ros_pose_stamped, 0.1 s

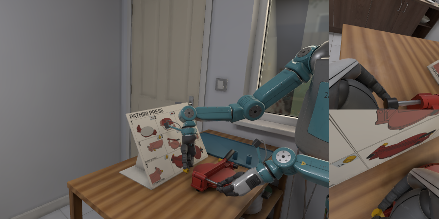R 546 -198 63, 29 80 -52, -43 -38 -82, 4, tips 16 34 124, 16 61 125, 7 45 62. L 454 -69 58, 36 -76 -54, -73 -59 34, 6, tips 15 -32 124, 15 -61 126, 7 -45 63. Base. Camera 784 576 466, -18 -96 -21, -98 17 4
right_pose: {position: {x: 0.5463, y: -0.1983, z: 0.0633}, orientation: {x: -0.830, y: 0.270, z: -0.014, w: 0.487}}
right_gripper: {position: 0.0037}
right_thumb: {thumb_x: 0.0159, thumb_y: 0.0341, thumb_z: 0.1238}
right_index: {index_x: 0.0155, index_y: 0.0609, index_z: 0.1248}
right_middle: {middle_x: 0.0065, middle_y: 0.0446, middle_z: 0.0623}
left_pose: {position: {x: 0.4535, y: -0.0694, z: 0.0585}, orientation: {x: 0.822, y: -0.304, z: 0.345, w: 0.336}}
left_gripper: {position: 0.0058}
left_thumb: {thumb_x: 0.0151, thumb_y: -0.0322, thumb_z: 0.1241}
left_index: {index_x: 0.0154, index_y: -0.0610, index_z: 0.1256}
left_middle: {middle_x: 0.0067, middle_y: -0.0450, middle_z: 0.0626}
base: {forward: 0.0000, left: 0.0000, turn_left: 0.000}

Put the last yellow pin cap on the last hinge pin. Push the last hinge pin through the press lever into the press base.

right_pose: {position: {x: 0.5457, y: -0.1975, z: 0.0632}, orientation: {x: -0.830, y: 0.270, z: -0.013, w: 0.488}}
right_gripper: {position: 0.0000}
right_thumb: {thumb_x: 0.0173, thumb_y: 0.0473, thumb_z: 0.1192}
right_index: {index_x: 0.0177, index_y: 0.0480, index_z: 0.1205}
right_middle: {middle_x: 0.0065, middle_y: 0.0447, middle_z: 0.0623}
left_pose: {position: {x: 0.4618, y: -0.0801, z: 0.0585}, orientation: {x: 0.822, y: -0.304, z: 0.346, w: 0.336}}
left_gripper: {position: 0.0000}
left_thumb: {thumb_x: 0.0160, thumb_y: -0.0464, thumb_z: 0.1200}
left_index: {index_x: 0.0179, index_y: -0.0457, index_z: 0.1205}
left_middle: {middle_x: 0.0067, middle_y: -0.0450, middle_z: 0.0624}
